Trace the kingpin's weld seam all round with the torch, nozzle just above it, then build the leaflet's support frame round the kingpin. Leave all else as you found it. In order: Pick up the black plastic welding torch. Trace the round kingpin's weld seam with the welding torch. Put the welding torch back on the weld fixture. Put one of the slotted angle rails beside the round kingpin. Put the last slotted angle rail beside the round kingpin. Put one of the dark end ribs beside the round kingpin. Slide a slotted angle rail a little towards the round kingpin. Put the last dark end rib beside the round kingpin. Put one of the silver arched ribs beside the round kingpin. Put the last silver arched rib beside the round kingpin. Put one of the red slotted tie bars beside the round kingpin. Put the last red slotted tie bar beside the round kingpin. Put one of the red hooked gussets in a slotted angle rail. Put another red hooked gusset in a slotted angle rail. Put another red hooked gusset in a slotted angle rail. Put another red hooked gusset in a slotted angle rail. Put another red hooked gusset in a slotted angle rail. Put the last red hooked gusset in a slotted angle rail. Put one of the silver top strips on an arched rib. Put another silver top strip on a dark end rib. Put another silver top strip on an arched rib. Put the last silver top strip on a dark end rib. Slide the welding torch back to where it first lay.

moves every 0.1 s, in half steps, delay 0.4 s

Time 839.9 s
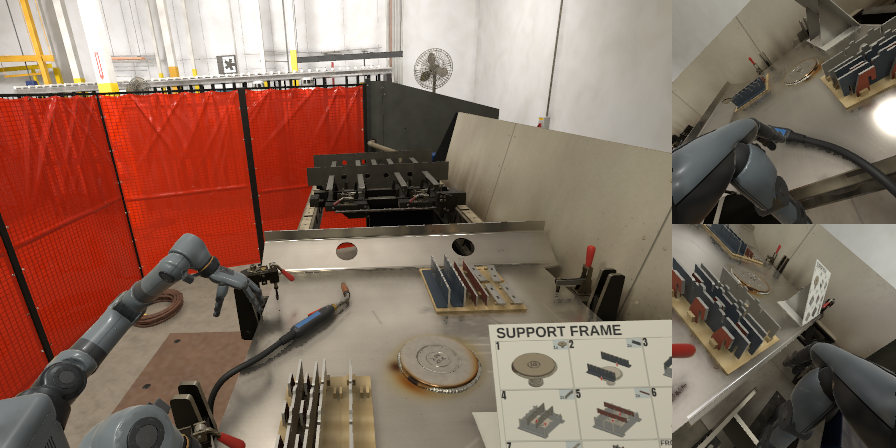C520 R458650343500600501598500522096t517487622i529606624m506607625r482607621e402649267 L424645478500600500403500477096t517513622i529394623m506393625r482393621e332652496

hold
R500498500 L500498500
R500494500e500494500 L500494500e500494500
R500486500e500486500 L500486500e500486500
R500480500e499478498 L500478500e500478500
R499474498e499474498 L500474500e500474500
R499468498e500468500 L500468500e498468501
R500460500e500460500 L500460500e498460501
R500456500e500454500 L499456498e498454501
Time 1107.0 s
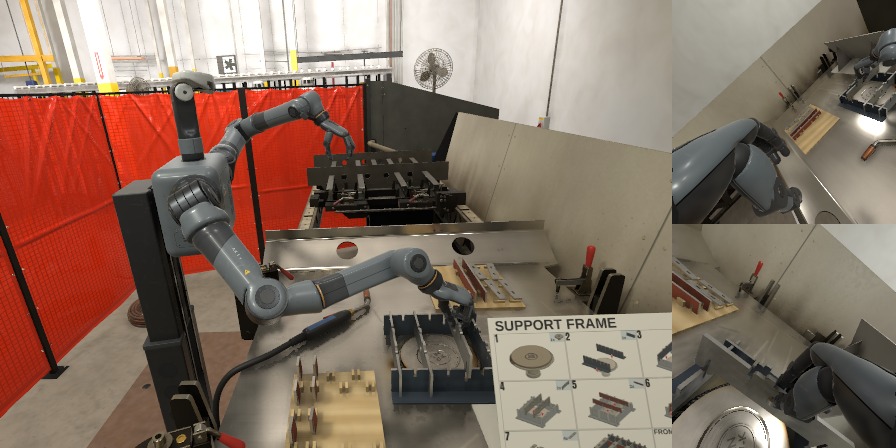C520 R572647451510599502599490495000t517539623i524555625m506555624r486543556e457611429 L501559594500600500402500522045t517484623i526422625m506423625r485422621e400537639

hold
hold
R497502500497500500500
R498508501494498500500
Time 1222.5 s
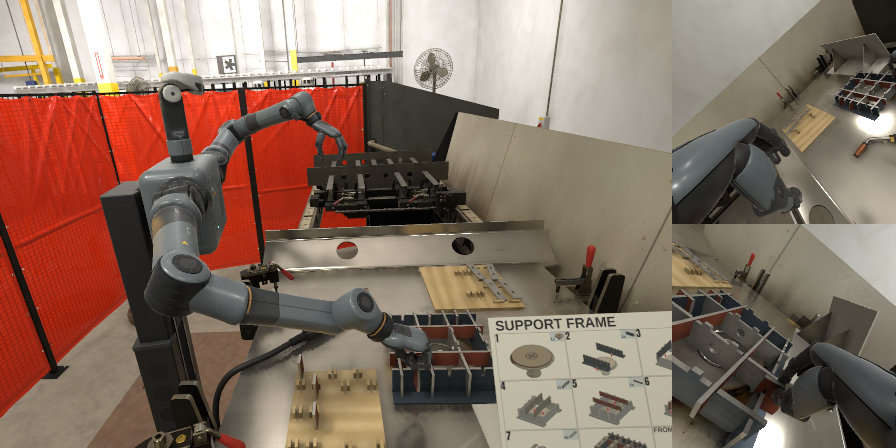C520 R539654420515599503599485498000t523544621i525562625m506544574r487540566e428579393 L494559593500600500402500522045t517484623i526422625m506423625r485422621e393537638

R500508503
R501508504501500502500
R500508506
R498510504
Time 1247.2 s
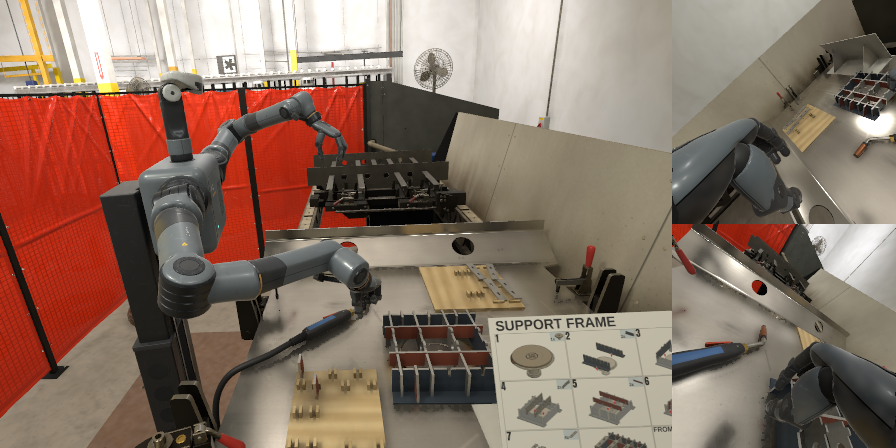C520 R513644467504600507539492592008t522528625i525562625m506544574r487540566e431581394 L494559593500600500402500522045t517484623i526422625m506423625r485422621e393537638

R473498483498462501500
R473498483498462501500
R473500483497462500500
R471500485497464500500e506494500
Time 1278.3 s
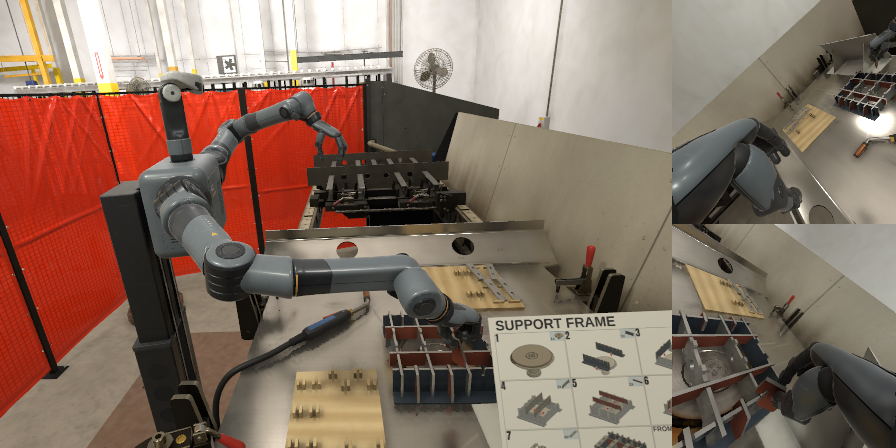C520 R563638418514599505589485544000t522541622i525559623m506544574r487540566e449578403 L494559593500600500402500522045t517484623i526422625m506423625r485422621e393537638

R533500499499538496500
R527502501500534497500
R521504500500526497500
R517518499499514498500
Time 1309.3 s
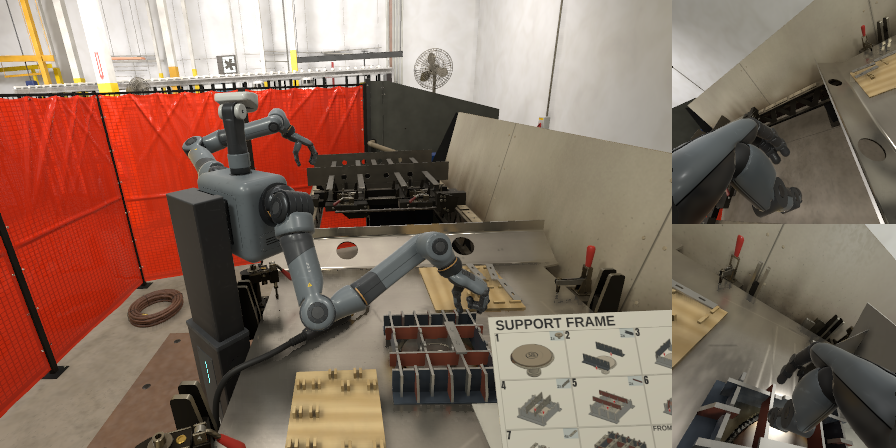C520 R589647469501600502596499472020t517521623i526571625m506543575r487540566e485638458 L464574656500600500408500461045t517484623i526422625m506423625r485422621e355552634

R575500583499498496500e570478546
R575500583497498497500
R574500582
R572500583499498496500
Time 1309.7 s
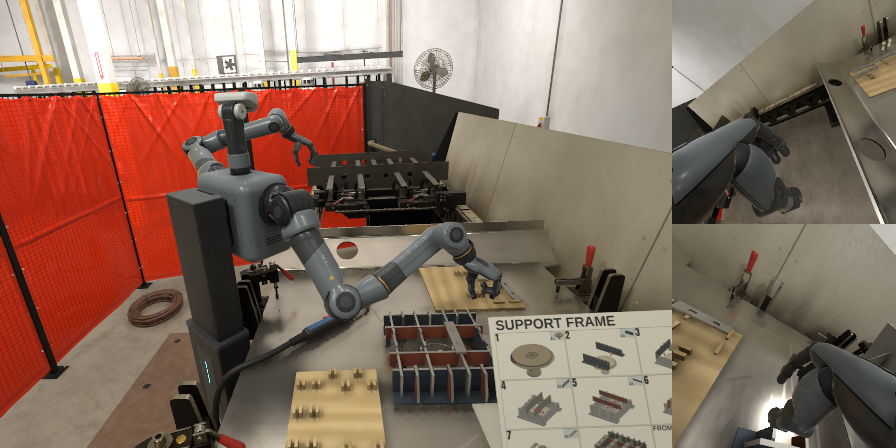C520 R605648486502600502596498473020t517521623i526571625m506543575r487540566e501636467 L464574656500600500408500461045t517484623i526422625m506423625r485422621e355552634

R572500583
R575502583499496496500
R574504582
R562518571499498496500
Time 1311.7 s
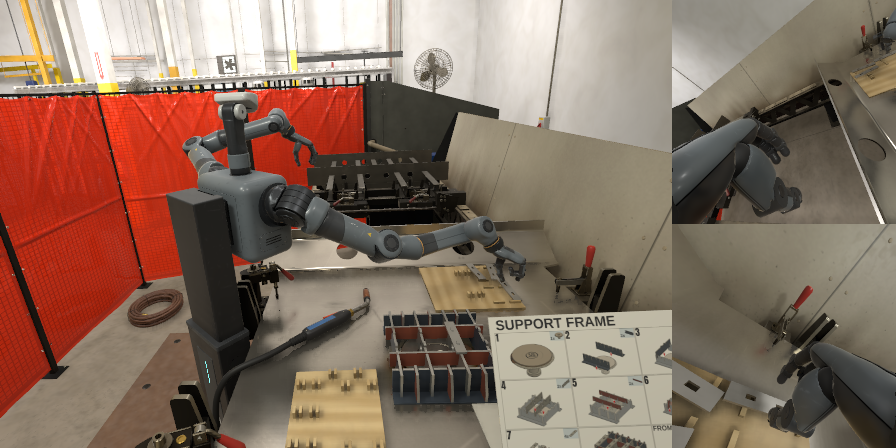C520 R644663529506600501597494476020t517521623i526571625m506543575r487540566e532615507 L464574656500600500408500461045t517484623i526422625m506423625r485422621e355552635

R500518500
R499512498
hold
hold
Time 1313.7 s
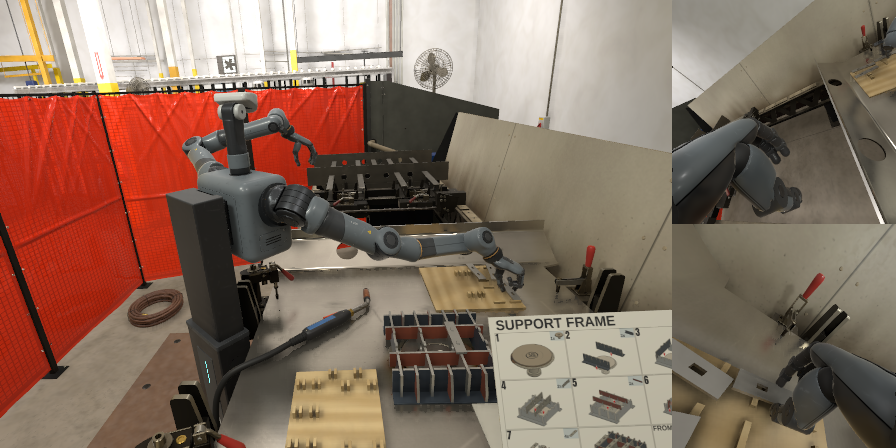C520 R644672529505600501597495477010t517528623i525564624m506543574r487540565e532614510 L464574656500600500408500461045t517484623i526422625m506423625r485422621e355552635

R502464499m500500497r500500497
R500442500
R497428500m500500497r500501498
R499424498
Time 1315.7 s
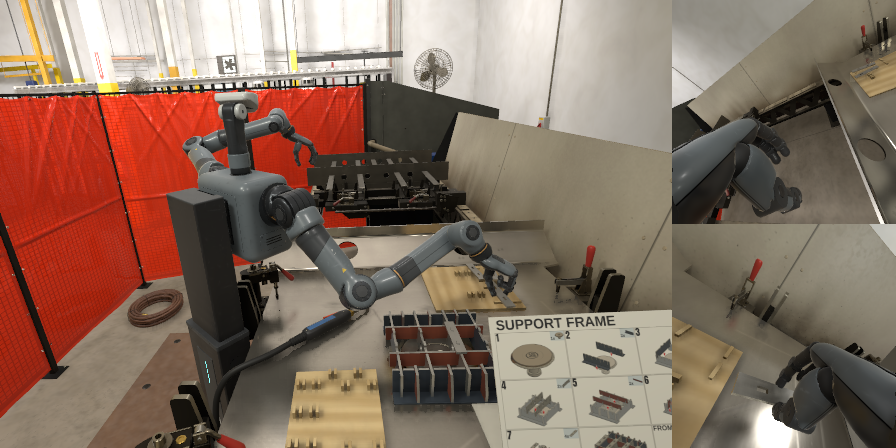C520 R615648486505600499597495476008t515529623i525563624m506545564r486542557e508633469 L464574656500600500408500461045t517484623i526422625m506423625r485422621e355552635

R443502417500502503500
R451502429501502502500
R462506446
R476518465
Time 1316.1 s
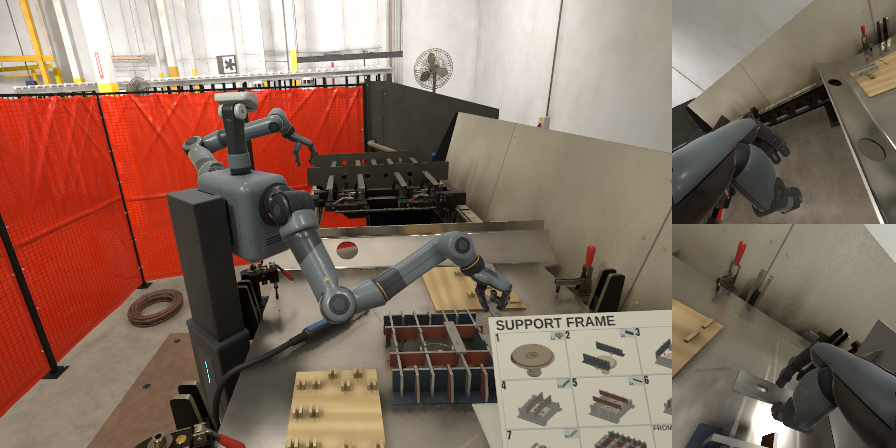C520 R603649468505600499597495475009t516529623i525564625m506545564r486543556e494634458 L464574656500600500408500461045t517484623i526422625m506423625r485422621e355552635

R489522483
R495514494
R499504498
hold
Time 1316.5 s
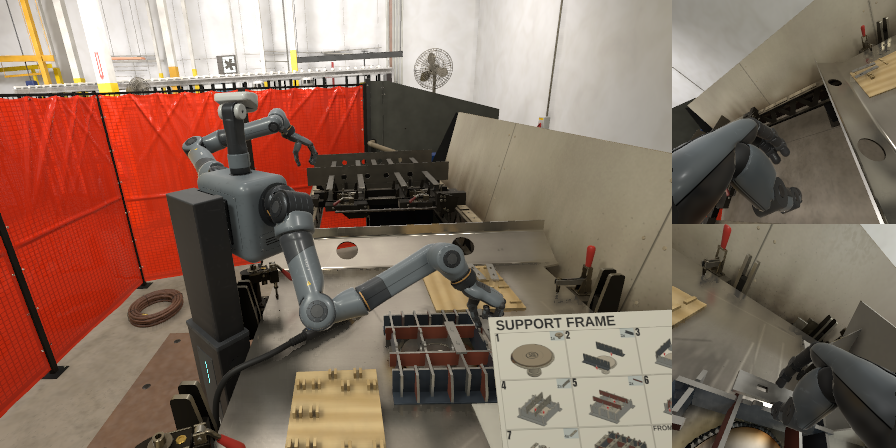C520 R592649452504600499596495474009t516529623i525564625m506545564r486543556e483635453 L464574656500600500408500461045t517484623i526422625m506423625r485422621e355552635

hold
R501502504502502499500
R502504509502502496500
R502508506
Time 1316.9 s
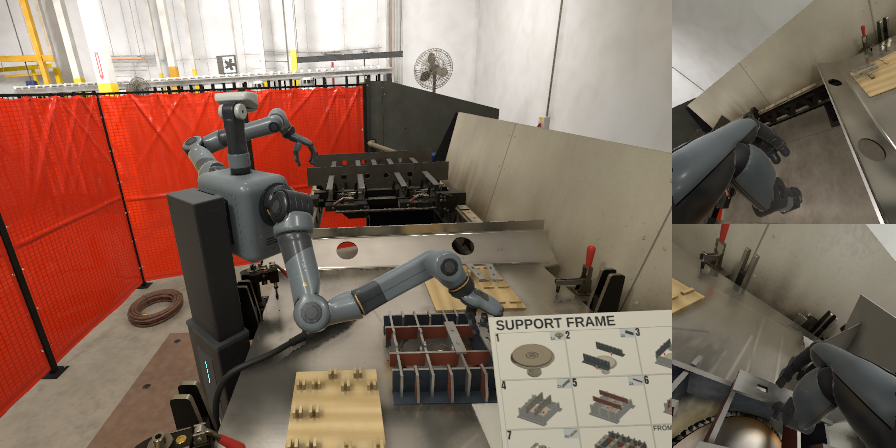C520 R591652450504600499596496474009t516529623i525564625m506545564r486543556e480635452 L464574656500600500408500461045t517484623i526422625m506423625r485422621e355552635

R501506502
R500506500500502500500
R497506500t508526490i498474488
R496506501
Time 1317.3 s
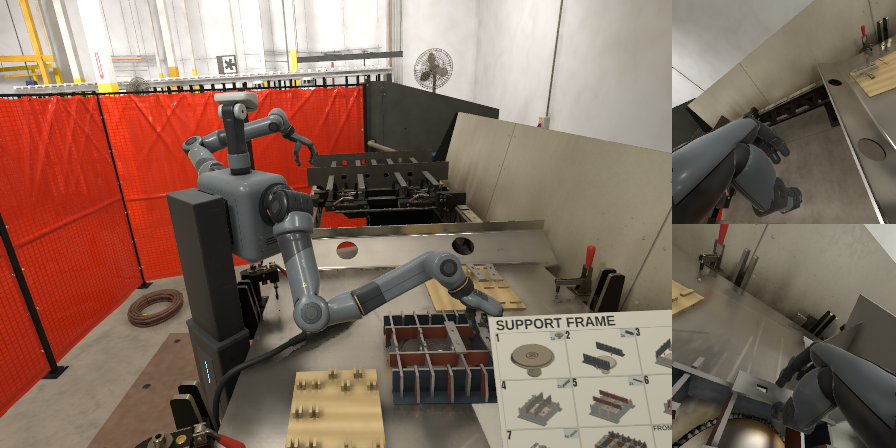C520 R591653451506600499596494473009t516529623i525564625m506545564r486543556e480636453 L464574656500600500408500461045t517484623i526422625m506423625r485422621e355552634

hold
R496506501
hold
hold
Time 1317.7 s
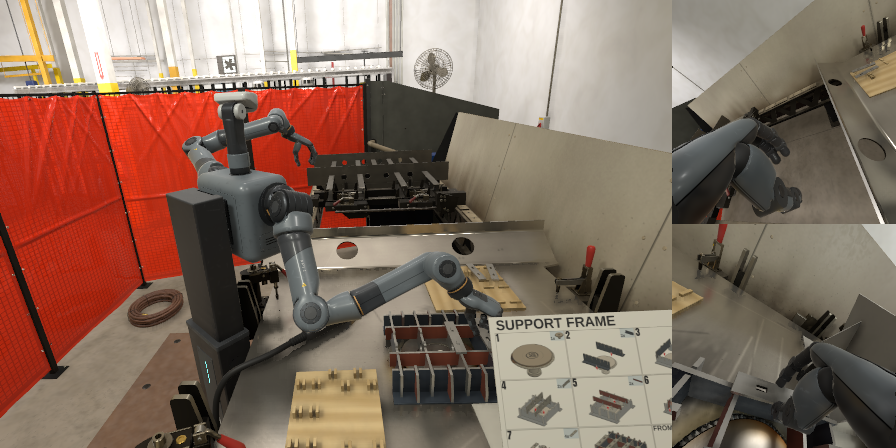C520 R591654451506600499596494472009t516529623i525564625m506545564r486543556e480636454 L464574656500600500408500461045t517484623i526422625m506423625r485422621e355552634

R502508499
hold
hold
hold
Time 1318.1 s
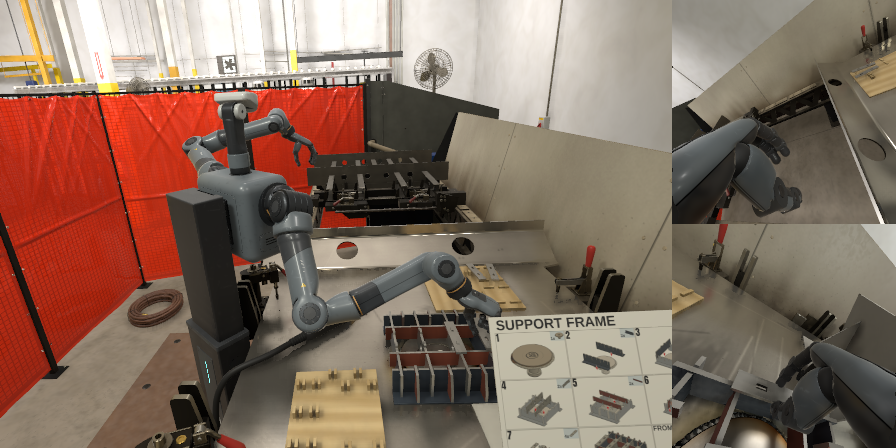C520 R590654451506600499596494472009t517529623i525564625m506545564r486543556e479637454 L464574656500600500408500461045t517484623i526422625m506423625r485422621e355552635

hold
hold
R500504497503498500500
R500502494504496499500
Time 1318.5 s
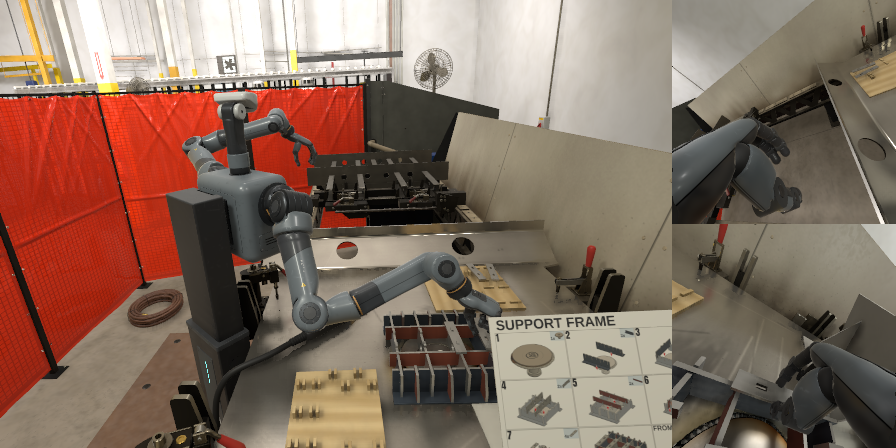C520 R591654451506600499596494472009t518529623i525564624m506545564r486543556e479637454 L464574656500600500408500461045t517484623i526422625m506423625r485422621e355552634

R502500493504496499500
R500500494504496499500t504526490
R499502496
R499504498502500499500
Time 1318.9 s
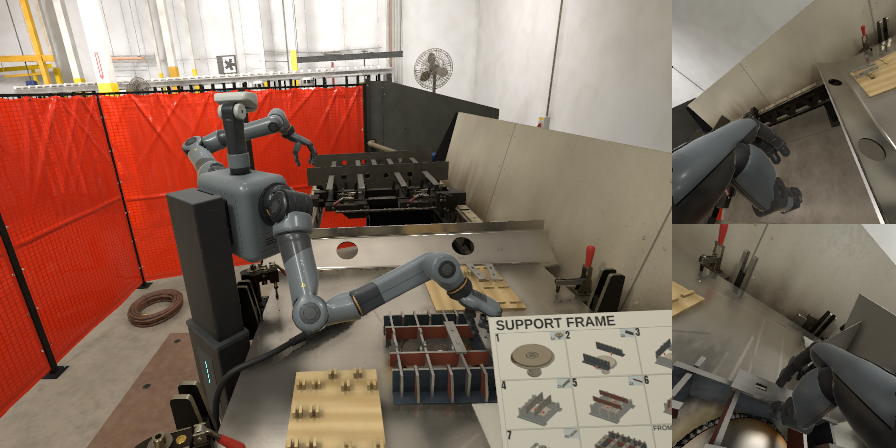C520 R591654451507600501596494473009t518529623i525564624m506545564r486543556e479637454 L464574656500600500408500461045t517484623i526422625m506423625r485422621e355552634

hold
R497504500
R496504498
R496504498
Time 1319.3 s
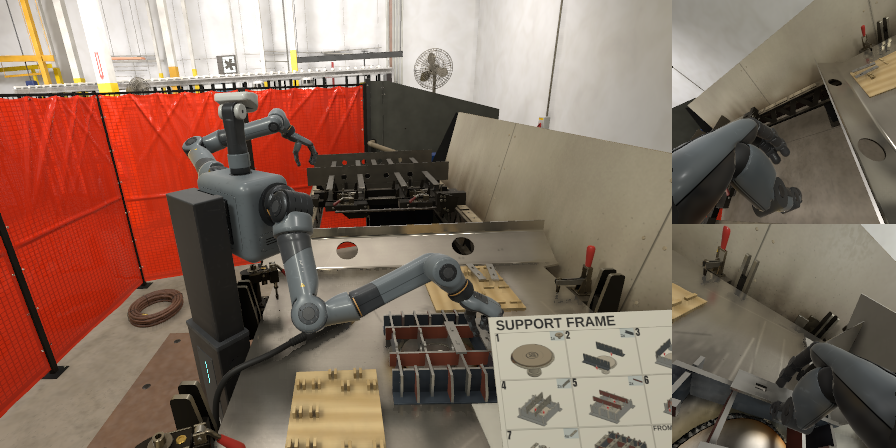C520 R591654450507600503597494475009t517529623i525564624m506545564r486543556e479636453 L464574656500600500408500461045t517484623i526422625m506423625r485422621e355552634

R497504500
R497504500
hold
R502504499
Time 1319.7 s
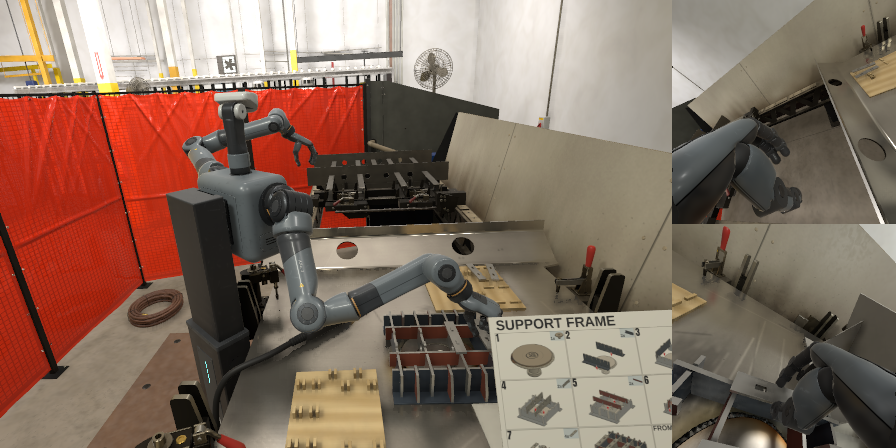C520 R590654450508600503597493475009t517529623i525564624m506545564r486543556e478636453 L464574656500600500408500461045t517484623i526422625m506423625r485422621e355552635

hold
hold
hold
hold
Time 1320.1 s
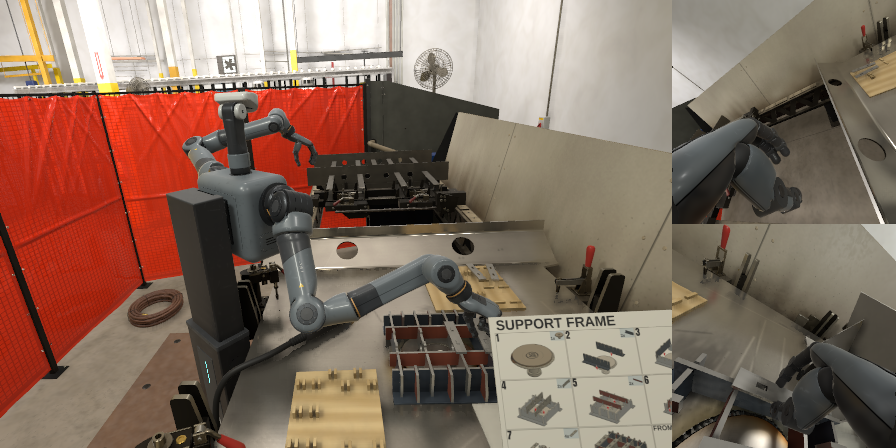C520 R590654450507600503596494475009t518529623i525564625m506545564r486543556e478637453 L464574656500600500408500461045t517484623i526422625m506423625r485422621e355552634

hold
hold
hold
hold
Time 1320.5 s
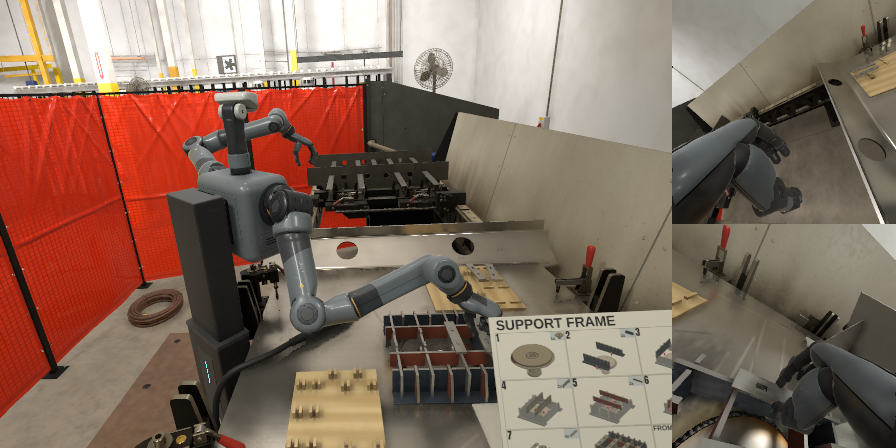C520 R590654450507600503596494475009t517529623i525564624m506545564r486543556e478637453 L464574656500600500408500461045t517484623i526422625m506423625r485422621e355552635

hold
hold
hold
hold
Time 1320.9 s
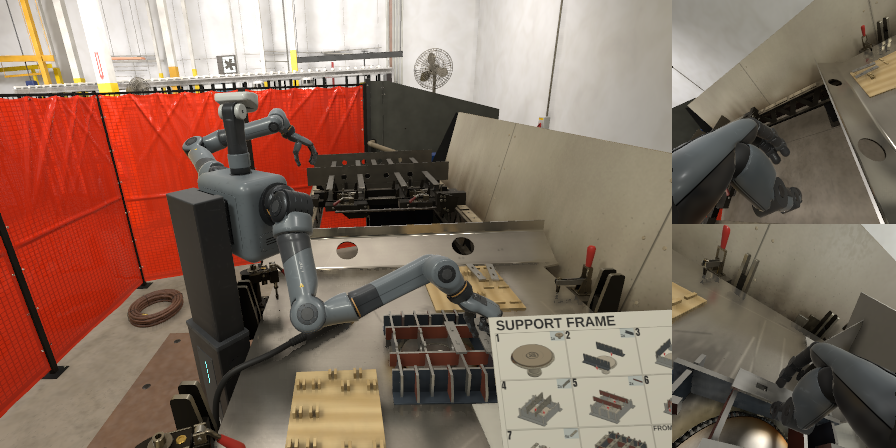C520 R590654450507600503596494475009t517529623i525564624m506545564r486543556e478637453 L464574656500600500408500461045t517484623i526422625m506423625r485422621e355552635

R500502500501498502500
R500506500
R502508499501496502500
R502508499
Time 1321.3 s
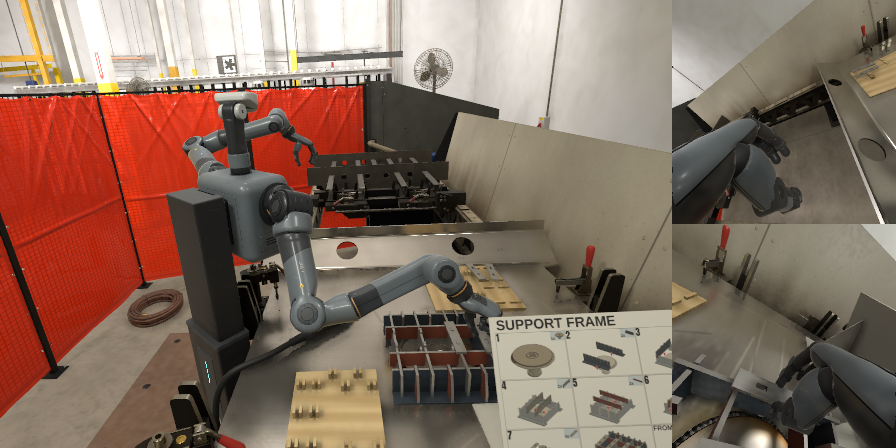C520 R590654450507600503596494475009t517529623i525564624m506545564r486543556e478637453 L464574656500600500408500461045t517484623i526422625m506423625r485422621e355552635

R500504500
R500504500
hold
hold
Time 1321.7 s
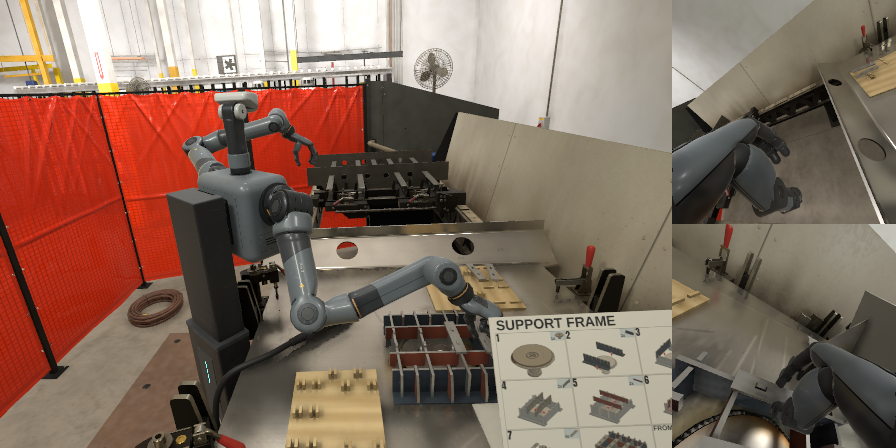C520 R590656450506600504597495476009t518528623i525564624m506545564r486543556e478636453 L464574656500600500408500461045t517484623i526422625m506423625r485422621e355552635

hold
hold
Rt504526491
hold
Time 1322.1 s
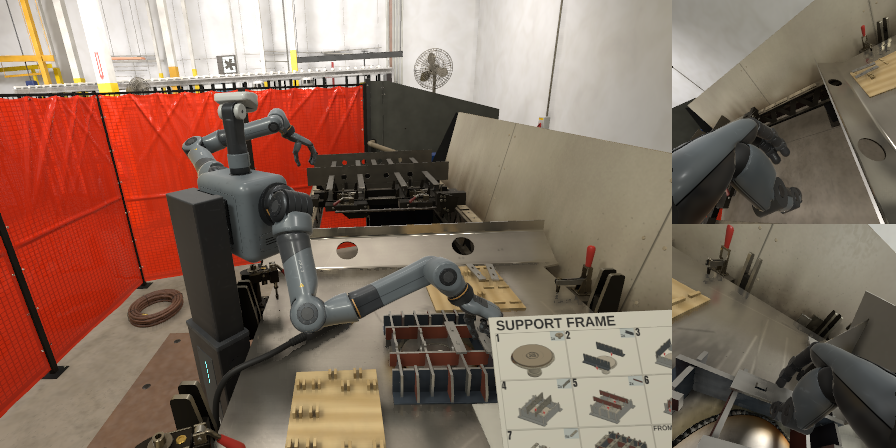C520 R590656450506600504597495477009t518528623i525564624m506545564r486543556e478636453 L464574656500600500408500461045t517484623i526422625m506423625r485422621e355552635

Rt502515496i499485495
Rt501501500i500499500
Rt500499500i500501500
Rt500499500i500501500
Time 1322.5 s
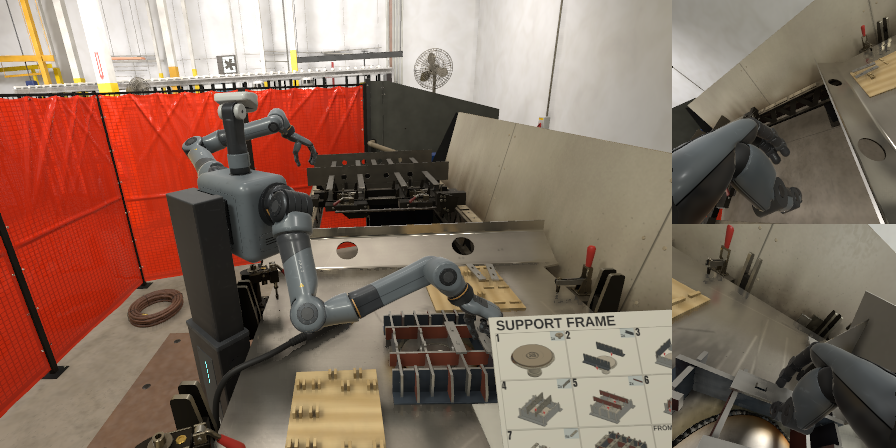C520 R590656450506600504597495477009t517528623i525564624m506545564r486543556e478636453 L464574656500600500408500461045t517484623i526422625m506423625r485422621e355552635

Rt500499500i500502500
Rt500498500i500502500
Rt500494500i500506500m500499504r500499503
R500500500i500504500m500499507r500499505
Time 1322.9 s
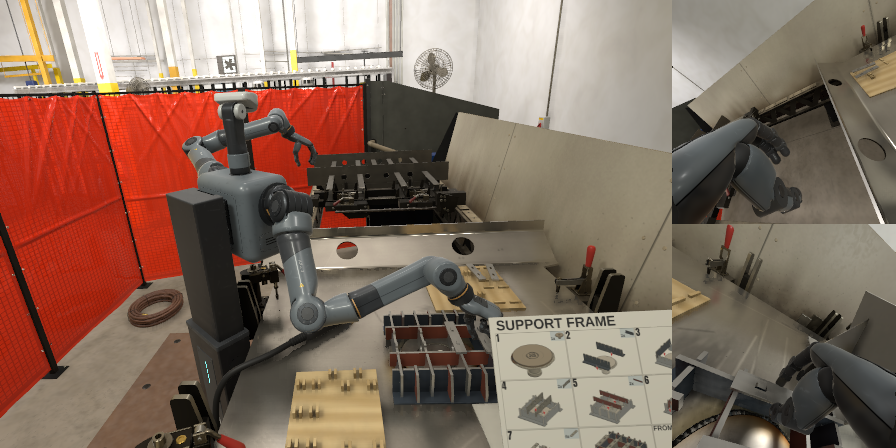C520 R590656450506600504597495477012t517526623i525565625m506545564r486543556e478636453 L464574656500600500408500461045t517484623i526422625m506423625r485422621e355552635

Rt500497500i500503500m500499507r500499505
Ri500501500m500500506r500499505
R500492500m500500504r500499505
R500478500m500501503r500499504
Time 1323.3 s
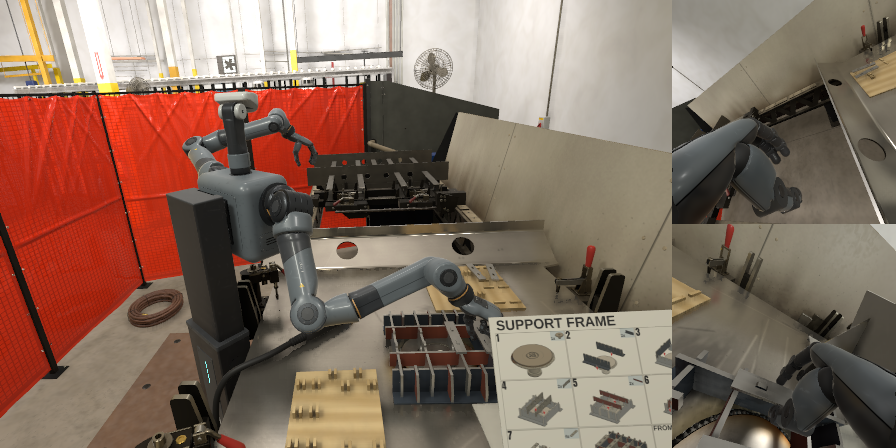C520 R590656450506600504597495477017t517523623i526569625m506544566r487542558e478636453 L464574656500600500408500461045t517484623i526422625m506423625r485422621e355552635

R504462507r500499503
R508454522503500500500m500500501
R518458543504498502500m500500501
R528478571507498502500
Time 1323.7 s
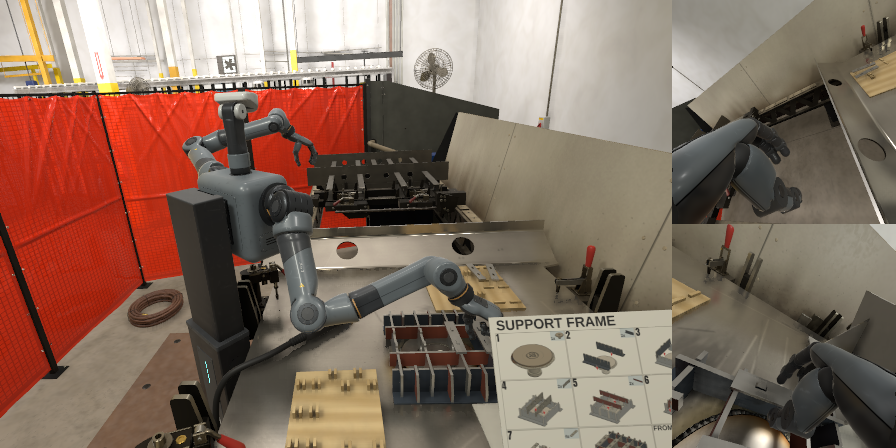C520 R590655450506600504597495477020t517521623i526571625m506543573r487541564e478636453 L464574656500600500408500461045t517484623i526422625m506423625r485422621e355552635

R536494593508498501500e545502522
R538500598508500501500
R540500600508498501500
R537500600508498501500
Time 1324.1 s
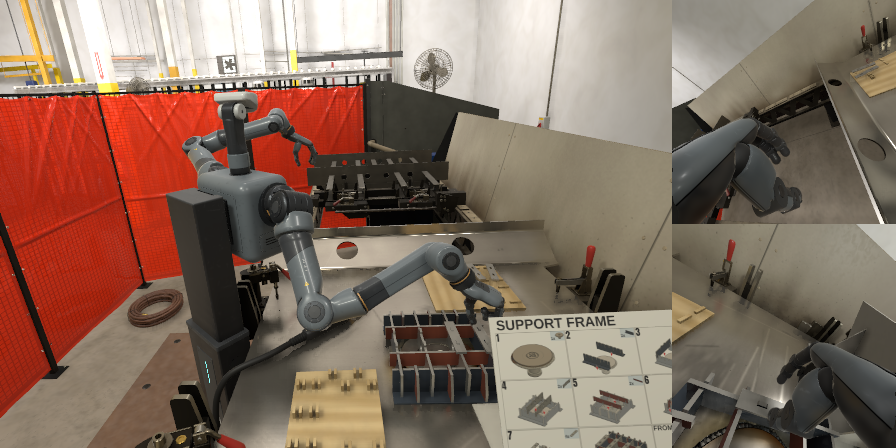C520 R593647457506600507597496477020t517521623i526571625m506544575r487540566e483635453 L464574656500600500408500461045t517484623i526422625m506423625r485422621e355552635

R536500598508498501500
R537498600507498499500
R537500600507498499500
R537500597508498501500
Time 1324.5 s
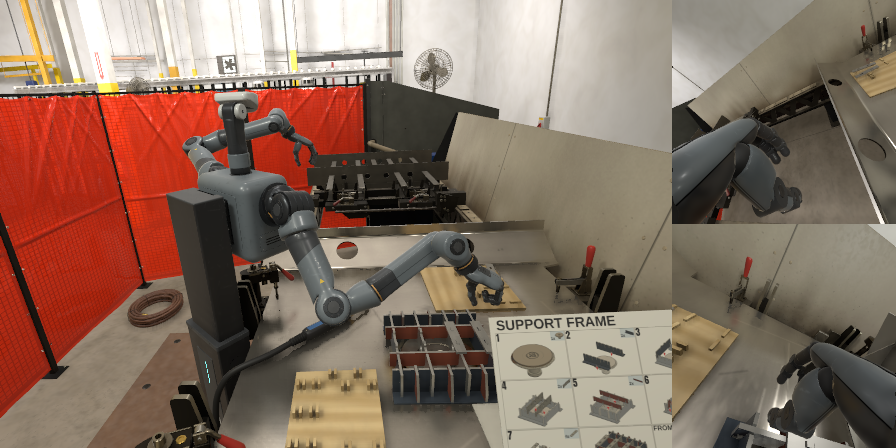C520 R601647478504599513598499478020t517521623i526571625m506544575r487540566e493636459 L464574656500600500408500461045t517484623i526422625m506423625r485422621e355552634

R537500600508498501500
R536500598508498501500
R536500598508498501500
R537500600508500501500
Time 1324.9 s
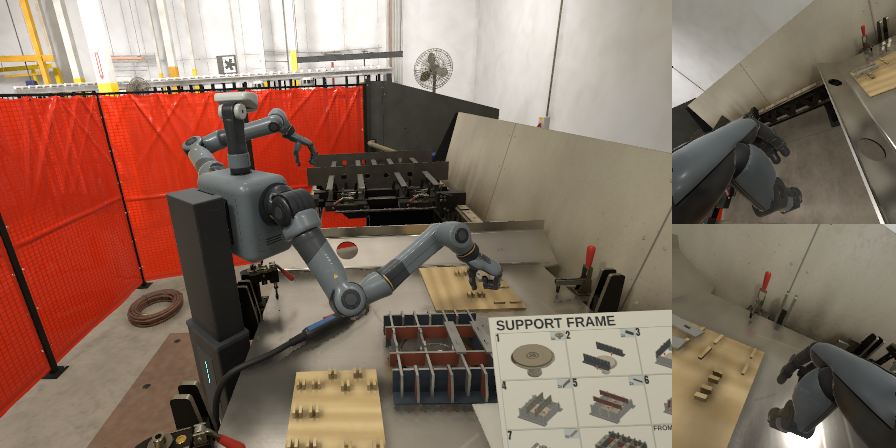C520 R608648499503598519598501479020t517521623i526571625m506544575r487540566e503636469 L464574656500600500408500461045t517484623i526422625m506423625r485422621e355552634

R536500598507500499500e538482554
R536500598509498498500e537478553
R536500598510498499500
R536504595511498501500
